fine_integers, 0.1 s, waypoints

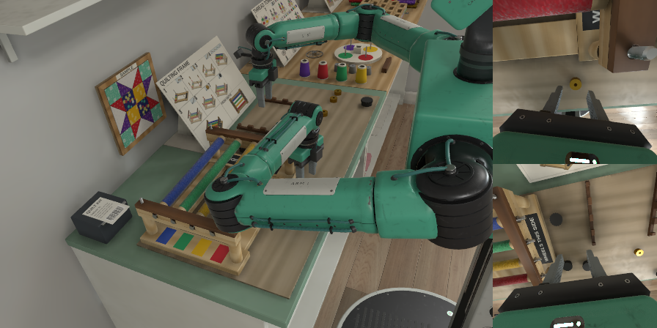R 604 -321 1014, 0 0 -100, -8 -100 0, 46. L 412 -120 890, 0 0 -100, -33 -94 0, 49. Base. Camera 159 780 1677, 35 -71 -61, -92 -37 -10
60392,-32138,101380,-31373,1276,-53,4600,41201,-12033,89020,30936,-5316,-28,4862,0,0,0

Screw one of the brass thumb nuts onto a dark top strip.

60392,-32138,101380,-31375,1295,-107,4600,41201,-12033,88820,30940,-5315,-30,4863,19,39,0
